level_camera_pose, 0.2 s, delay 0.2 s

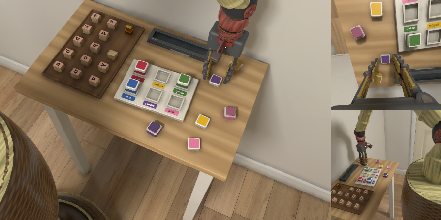R 184 812 590, 0 100 -1, -90 0 44, 44. Base. Camera 849, 3 87 50, 100 -4 0
R546703398500600499410500544044 B500500500

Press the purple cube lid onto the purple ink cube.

R546706398500600499410500544035
